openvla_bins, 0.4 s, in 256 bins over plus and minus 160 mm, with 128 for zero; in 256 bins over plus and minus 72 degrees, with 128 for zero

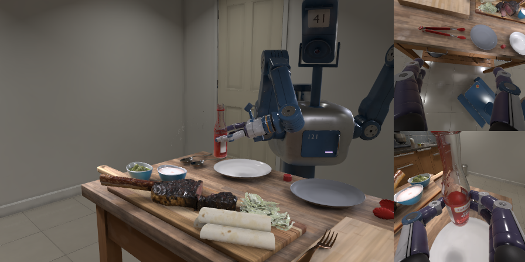R 85 18 1104, -90 25 36, 30 -27 92, 38, tips 0 -31 145, 12 24 146, -12 24 146. L 718 -67 945, -54 81 -22, -70 -28 65, 126, tips 0 75 145, 12 -74 147, -12 -74 147. Camera 384, 0 -98 -21

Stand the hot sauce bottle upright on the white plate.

167 146 139 120 146 133 47 128 128 128 128 128 128 128 128 128 128 128 128 128 128 128 255 128 128 128 128 128 128 128 128 128
